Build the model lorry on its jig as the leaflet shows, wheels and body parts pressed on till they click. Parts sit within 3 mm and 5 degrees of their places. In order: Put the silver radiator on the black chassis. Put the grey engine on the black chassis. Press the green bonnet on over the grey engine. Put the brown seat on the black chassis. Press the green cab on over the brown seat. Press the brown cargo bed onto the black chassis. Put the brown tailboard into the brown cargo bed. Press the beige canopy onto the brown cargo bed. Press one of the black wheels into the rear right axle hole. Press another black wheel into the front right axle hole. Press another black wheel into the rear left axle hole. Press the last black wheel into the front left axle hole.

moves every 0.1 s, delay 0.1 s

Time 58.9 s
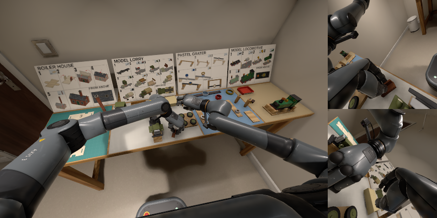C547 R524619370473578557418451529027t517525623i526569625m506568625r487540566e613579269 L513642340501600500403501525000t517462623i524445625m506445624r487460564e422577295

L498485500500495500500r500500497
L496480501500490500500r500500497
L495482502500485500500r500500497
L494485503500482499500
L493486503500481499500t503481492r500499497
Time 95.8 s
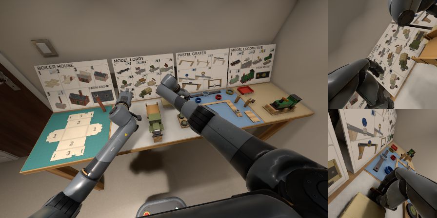C547 R529643403500600499598500521014t516532623i525562625m506562624r487540566e531579312 L441618377469579553488553416074t517498623i528408625m506408625r487460567e418614252

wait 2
Rt500506500i500495500m500496500
hold
Rt500506500i500495500m500495500
Rt500506500i499495500m500495500
Rt500505500i500495500m500495500
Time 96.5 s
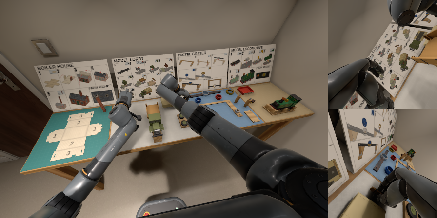C547 R529643403500600499598500521005t517537624i524557625m506558624r487540567e531579312 L441618377469579553488553416074t517498623i528408625m506408625r487460567e418614252

Ri499494500m500495500
Rt501505498i500497499m500498499
Rt502513495i500494497m500496497r500501498
Rt503521491i499492495m500493495r500500497
Ri499490496m500492496
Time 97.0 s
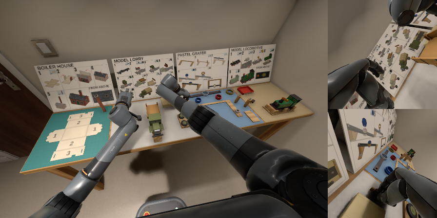C547 R529643403500600499598500521000t517539624i524555625m506555624r487541565e531579312 L441618377469579553488553416074t517498623i528408625m506408625r487460567e418614252

R500495499i499489496r500500497 L499501496499501501500
R500487499m500491496r500500497 L498502491498503504500
R499480499501498499500r500500497 L497504485497504507500
R497474498502494499500r500500497 L496505480496506509500
R495472496503490499500 L496505480496507509500
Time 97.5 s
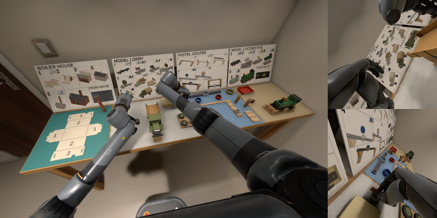C547 R528636403501600500597499524000t517540623i524555625m506555624r487540561e535581312 L440620372465578552480548415074t517498623i528408625m506408625r487460567e415614249

R493472494504486498500r500501497 L496504483497505508500
R492472493504484497500 L498503489498503505500
R492473494505483497500e525510494
R491473494505483497500r500501499
R490474494504483498500 L500500500499500500500
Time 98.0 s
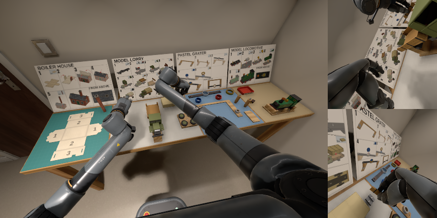C547 R525621400504599510586492550000t517540623i524555625m506555624r487541558e549589309 L439621366461576552469542415074t517498623i528408625m506408625r487460567e409613244

R489475493504483498500
R488477492505483497500
R485480492505482497500
R483485491505482498500
R480490489505483498500
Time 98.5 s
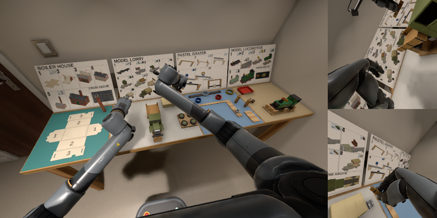C547 R517608397504598520564482575000t517540623i524555625m506555624r487542557e559592306 L439621366461577551469542414074t517498623i528408625m506408625r487460567e409613244

R478494487505483498500e512503495
R476498486505483498500
R475500486505483497500
R474502486505483497500
R475503486505483498500
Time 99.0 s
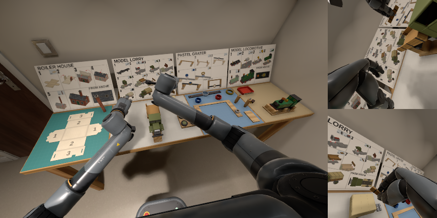C547 R504606390501595531536471589000t517540623i524555625m506555624r487542557e565595302 L439621366461577551469542414074t517498623i528408625m506408625r487460567e409613244

R475506486505483498500
R475507487505483498500
R476508486505482498500e510501496
R476510486505482498500e511500496
R476510487505483498500
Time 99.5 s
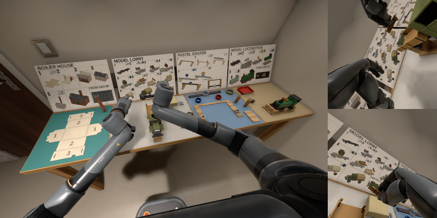C547 R490609383494592539503461592000t517540623i524555625m506555624r487542557e569597299 L439621366461577551469542414074t517498623i528408625m506408625r487460567e409613244

R477510487504483498500
R480512489504485498500
R485516492503489499500
R491514495502493500500
R497506498
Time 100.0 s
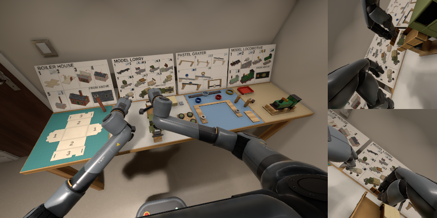C547 R479617377486589543478455587000t517540623i524555625m506555624r487542557e572598297 L439621366461577551469542414074t517498623i528408625m506408625r487460567e409613244

hold
hold
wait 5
R500500501499501501500
R500500503499503501500
R500500503499503502500t502518493i499488495r500501499
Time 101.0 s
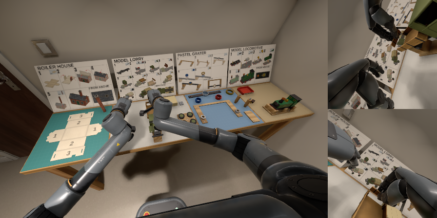C547 R479617377485589542478455586000t517540623i524555625m506555624r487542557e572598296 L439621366461577551469542414074t517498623i528408625m506408625r487460567e409613244

R500501503499503502500
R500503502
R500505500
R500505500
R500503500
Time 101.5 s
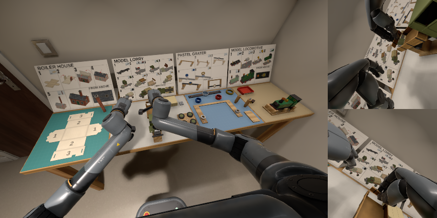C547 R479619378485590542482456588000t516540623i524555625m506555624r486543556e571599296 L439621366461577551469542414074t517498623i528408625m506408625r487460567e409613244

R500501499500501500500
R501501499500502500500
R502501499500502500500
R502501500500501499500e501497502
R501501500500500497500
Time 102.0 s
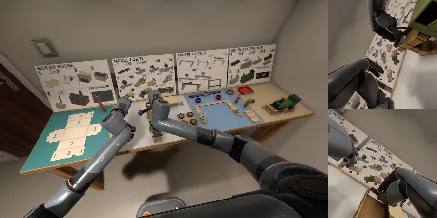C547 R479620378486590542484456588000t516540623i524555625m506555624r486543556e570600295 L439621366461577551469542414074t517498623i528408625m506408625r487460567e409613244

R500501500500500495500 L501500500
R500501499499499495500
R500501499496498496500
R500501502491498497500
R499501503488499497500
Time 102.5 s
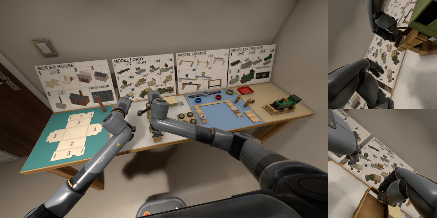C547 R479621378492591540480459589000t516540623i524555625m506555624r486543556e570598298 L439622366461577551469542414074t517498623i528408625m506408625r487460567e409613244

R499501502491500498500
hold
R501500499
hold
R500500500499500500500
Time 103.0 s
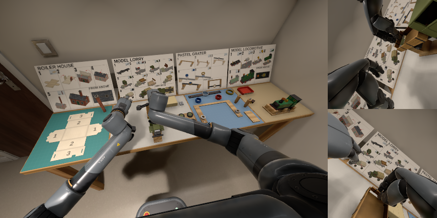C547 R479621379494596529478471593000t516540623i524555625m506555624r486543556e567596300 L439622366461577551469542414074t517498623i528408625m506408625r487460567e409613244

R499500501494500498500
R499500503489501497500
R499501504486501497500
R499502504486500497500
R499502503487500497500
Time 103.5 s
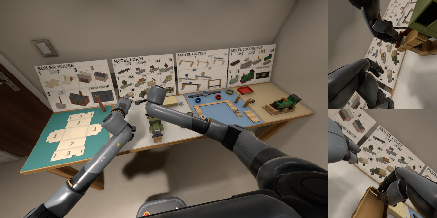C547 R479621379498599514478485597000t516540623i524555625m506555624r486543556e563593304 L439622366461577551469542414074t517498623i528408625m506408625r487460567e409613244

R499503503489500498500 L500499500
R499505502494500499500
R499506501
R500505500
hold
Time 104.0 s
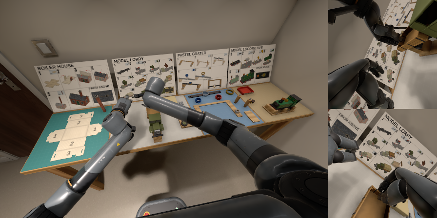C547 R478624380501600499478502598000t516540623i524555625m506555624r486543556e558591307 L439621366461577551469542414074t517498623i528408625m506408625r487460567e409613244

hold
hold
Rt501509497i500494498m500496498
Rt500501500i500499500m500499500
Rt500499500i500501500m500501500
Rt500499500i500502500m500502500
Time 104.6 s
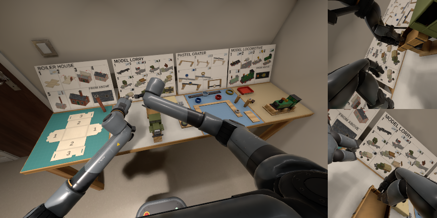C547 R478624380501600499478501598001t516538624i524556625m506555624r486543556e558591307 L439621366461577551469542414074t517498623i528408625m506408625r487460567e409613244

R501501500t500499500i500502500m500503500
Rt500498500i500503500m500503500
Rt500491500i501508500m500508500r500498504 L501500500
Rt501486500i501513500m500513500r500497506
Rt501483500i502516500m500517500r500498507
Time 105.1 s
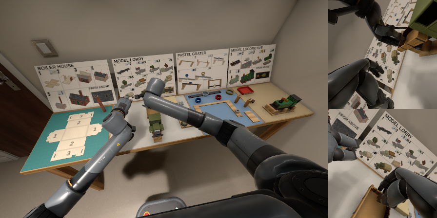C547 R478624380501600499478501598013t516533624i525562625m506562624r487542558e558591307 L439622366461577551469542414074t517498623i528408625m506408625r487460567e409613244

Rt500482500i502517500m500518500r500499506
Rt500481500i502517500m500518500r500500504
Rt500481500i502518500m500518500r500500503 L499500499
Rt500481500i502518500m500518500
Rt500483499i501513500m500516500
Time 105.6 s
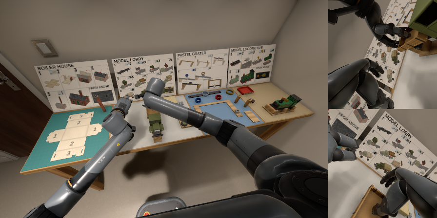C547 R478624380501600499478501598069t517505624i527589625m506590625r487540566e558591307 L439622366461577551469542414074t517498623i528408625m506408625r487460567e409613244

Ri501508500m500510500
Ri500505500m500504500
hold
hold
hold
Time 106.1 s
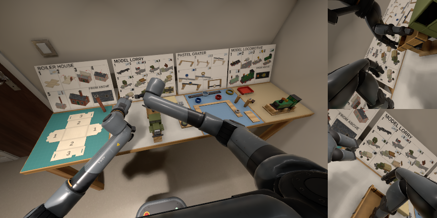C547 R478624380501600499478501598094t517491623i529601625m506602625r487540566e558591307 L439622366461577551469542414074t517498623i528408625m506408625r487460567e409613244

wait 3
R500494500500499499500
R502485501501497499500e505492506
R505482504503493498500
R510487507505487497500
R513491508506483497500 L501499501
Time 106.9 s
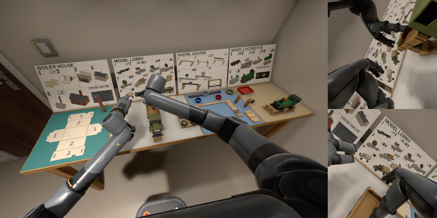C547 R480619381502600501473500596094t517491623i528600625m506602625r487540566e561588309 L439621366461577551469542414074t517498623i528408625m506408625r487460567e409613244

R514494508506483496500
R513495509507483496500 L501500500
R513496509507483496500
R513498509506483497500 L499500499
R513500510506483497500
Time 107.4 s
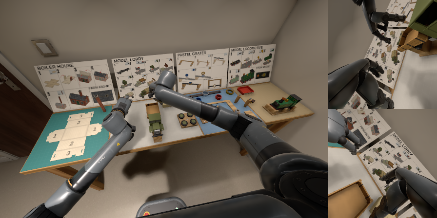C547 R487615386507599515443491582094t517491623i528600625m506602625r487540566e571584308 L439621366461577551469542414074t517498623i528408625m506408625r487460567e409613244

R514500510506483496500 L500500500
R514501509506483496500
R514502509507483497500
R514504509507483497500
R513506509506483496500
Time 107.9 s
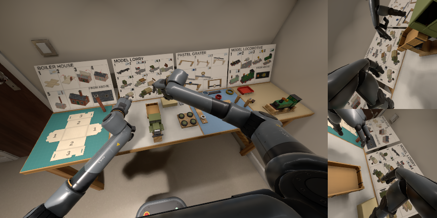C547 R494615392506595530419488557094t517491623i528600625m506602625r487540566e579580307 L439621366461577551469542414074t517498623i528408625m506408625r487460567e409613244

R512507508506483496500
R512509508507483496500
R511511507506483496500
R511512506506482496500
R511513507507482497500
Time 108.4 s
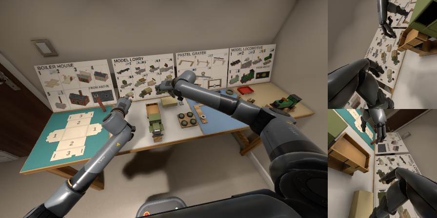C547 R501620397502590543404489526094t517491623i528600625m506602625r487540566e584575307 L439621366461577551469542414074t517498623i528408625m506408625r487460567e409613244

R511513507507483497500
R511512507506483496500
R511512507506483496500
R511512507506483496500
R510514507506484496500
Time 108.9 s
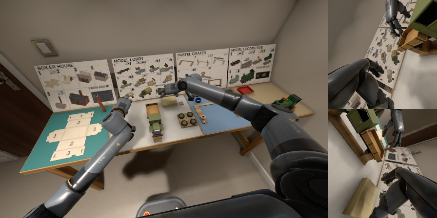C547 R507627402491584553400495492094t517491623i528600625m506602625r487540566e584573308 L439621366461577551469542414074t517498623i528408625m506408625r487460567e409613244

R506516508505488497500
R503514505503493498500
R501506502
hold
hold
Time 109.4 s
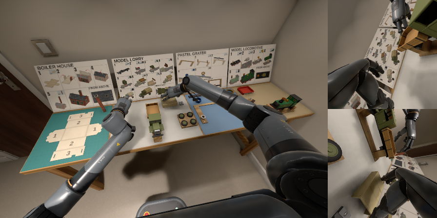C547 R510633405485581557404501474094t517491623i528600625m506602625r487540566e579575309 L439621366461577551469542414074t517498623i528408625m506408625r487460567e409613244

R500500500
hold
R499500500499503501500
R498499499498507501500
R499499499498512501500
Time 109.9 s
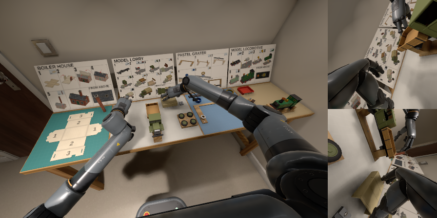C547 R509633405486581556403500476094t517491623i528600625m506602625r487540566e579575309 L439621366461577551469542414074t517498623i528408625m506408625r487460567e409613244

R499499500497516501500
R499499500497517502500e507495498
R497498499497517502500
R497499499497517502500 L501500500
R496499499497517502500 L500500500
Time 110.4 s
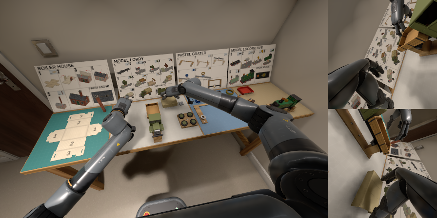C547 R509633405499584554400497504094t517491623i528600625m506602625r487540566e583574308 L439622366461577551469542414074t517498623i528408625m506408625r487460567e409613244

R496498500497517503500
R497498501497517503500
R497498501497517502500
R497499500497517502500
R498498501498518502500
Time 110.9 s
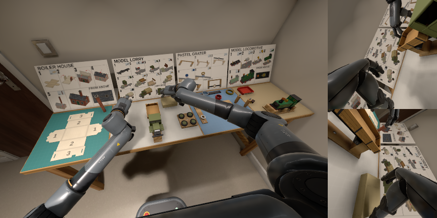C547 R508633404512588546407494536094t517491623i528600625m506602625r487540566e580580307 L439622366461577551469542414074t517498623i528408625m506408625r487460567e409613244

R498498501498518502500
R498498501497517502500
R498499500497517501500
R497499500497517501500
R497498501497517502500
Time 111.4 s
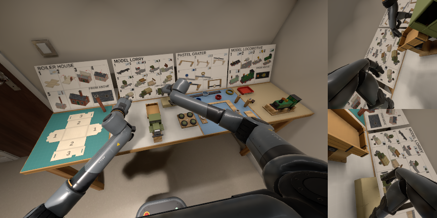C547 R507632404523591535424494565094t517491623i528600625m506602625r487540566e574586306 L439622366461577551469542414074t517498623i528408625m506408625r487460567e409613244

R498498501497517502500
R498498501497517502500e486501505
R498498501497517502500
R498498501497517501500
R498499501497516501500
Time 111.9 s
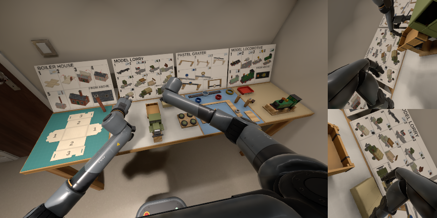C547 R506631404528594521450496587094t517491623i528600625m506602625r487540566e566588307 L439621366461577551469542414074t517498623i528408625m506408625r487460567e409613244

R498499501497516502500
R499501501497515502500
R500507501498511501500
R501509500499506500500
R501505500 L501500500
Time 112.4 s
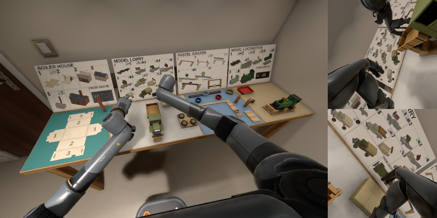C547 R506632404529595507476500597094t517491623i528600625m506602625r487540566e557588309 L439621366461577551469542414074t517498623i528408625m506408625r487460567e409613244

R501501500
hold
hold
L499500499
R499501500t500504501i500500499m500498500
R500509499i500501500m500499500
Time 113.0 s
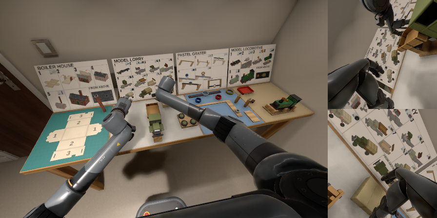C547 R506633404529595506478500598094t517491623i528600625m506602625r487540566e556588309 L439621366461577551469542414074t517498623i528408625m506408625r487460567e409613244

R500518498t500510502i500499500m500496500r500500499
R501521498t500501500i500500499m500497500r500500501
R502518499t500505501m500497500r500500499
R501510500t500509501i501500500m500495500r500500497
Rt500512502
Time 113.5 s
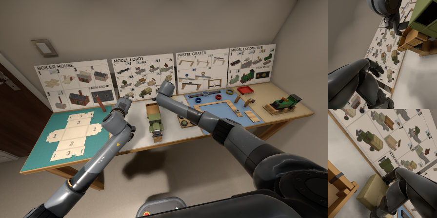C547 R506642404530595506478500598084t517497624i528595627m506599625r487540566e555591307 L439621366461577551469542414074t517498623i528408625m506408625r487460567e409613244

R501502500t501512501i500499500m500496500r500500497
Rt502510501i500497500m500497500r500500497
R501502501500499500500i500495500m500497500
R502503500500497499500t502506500i500498499m500499500r500500497 L500500501
R503504499500496499500t502504500i500500499m500502500r500500497
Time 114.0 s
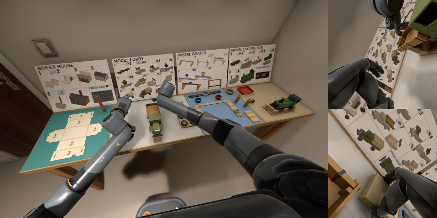C547 R506642404529595507477500597077t516500625i528595627m506593625r487540561e555591308 L439621366461577551469542414074t517498623i528408625m506408625r487460567e409613244

R503504499t501502500i500502499m500504500
R503504499t501501500m500504500r500501499 L501500501
Rt501500500i500503499m500503500r500501501
Rt501500500m500502500r500501502
Rt501504501i500502499m500499500r500500503
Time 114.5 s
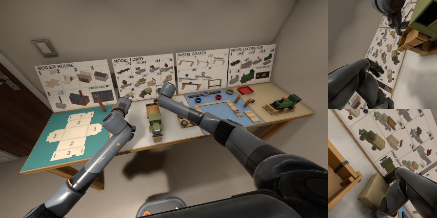C547 R507642404530595508474500597081t517498624i528596627m506596625r487541559e557591307 L439621366461577551469542414074t517498623i528408625m506408625r487460567e409613245

Rt501519502i500495500m500492500
Rt501525501i499492500m500489500
R501502500t501526500i499490500m500490500r500500499
R501500500500499500500t502525499i499487500m500492499
R499491499500496500500t502524499i499489500m500488499 L500500500
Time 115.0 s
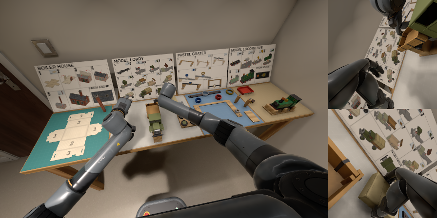C547 R507643404530595508474500597072t516504625i528593626m506592625r487541561e557591307 L439621367461577551469542414074t517498623i528408625m506408625r487460567e409613245

R498480498500493500500t502525498i499488500m500485499r500501499
R497474495500488500500t502526498e517492503
R496474492500484500500
R496475492500482500500t502528497i499487500m500484498r500500499
R496476493499482500500t502529497
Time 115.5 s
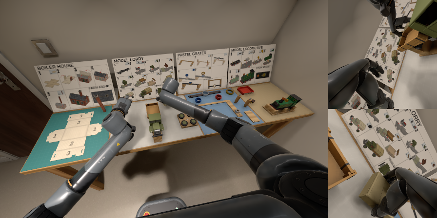C547 R505633402528595513457500590071t517505625i528592626m506592625r487542560e564589307 L439621366461577551469542414074t517498623i528408625m506408625r487460567e409613244

R495476493499482499500t502530497i499486500m500483498
R495476492500482500500t502532496r500500499
R495478491500482500500
R494481490499482500500t502534496i499485501m500482498
R492485488499483500500t502535496i499484501m500481498 L500500500
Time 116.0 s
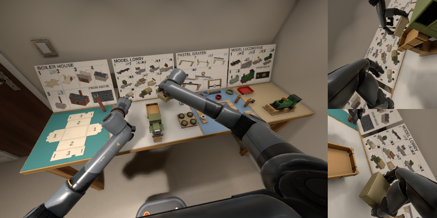C547 R503620398522595522429501570070t517505624i528591625m506592624r487542558e573584308 L439621366461577551469542414074t517498623i528408625m506408625r487460567e409613244

R491489486500483500500
R489493483500482500500t503537495i499483500m500480498r500501499
R487496481499482500500t503538494i499482500m500480497
R487498480499482500500
R486499480499482500500t503540494i499481500m500479497
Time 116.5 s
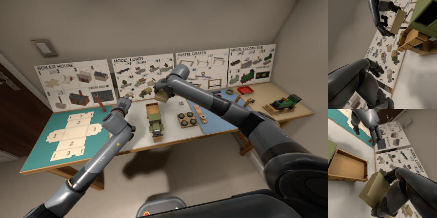C547 R496615390514595528409501542070t517505624i528591626m506592624r486543558e577581308 L439621366461577551469542414074t517498623i528408625m506408625r487460567e409613244

R486499480499482500500t503541493m500478497
R486498480500482500500
R486499480500483500500
R486499480499483500500
R486498479499482500500
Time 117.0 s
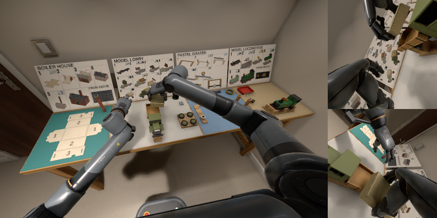C547 R488614379504595531400501508070t516505624i528591626m506592624r486543557e578579308 L439621366461577551469542414074t517498623i528408625m506408625r487460567e409613244

R487498480500482500500
R490504483500486500500
R494509487499492500500
R497507492499496500500
R500502497 L501500500
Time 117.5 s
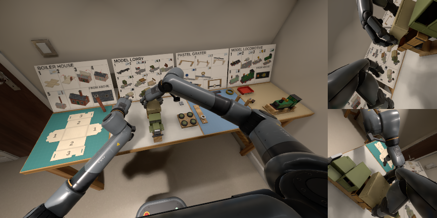C547 R482615369495595531402501481070t516505624i528591626m506592624r486543557e577580308 L439621366461577551469542414074t517498623i528408625m506408625r487460567e409613244

hold
hold
L499500500
hold
R499500500500501501500
